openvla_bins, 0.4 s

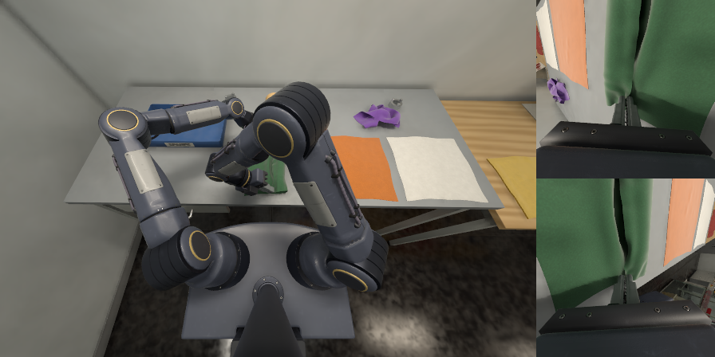R 7 42 668, 67 34 66, 74 -30 -60, 2. L 22 -169 773, 67 33 66, -74 30 60, 2. Base. Head 0 63. Camera 1489, 0 -45 -89

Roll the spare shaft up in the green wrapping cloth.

131 128 128 128 128 128 10 133 128 129 128 128 128 10 128 128 128 128 128
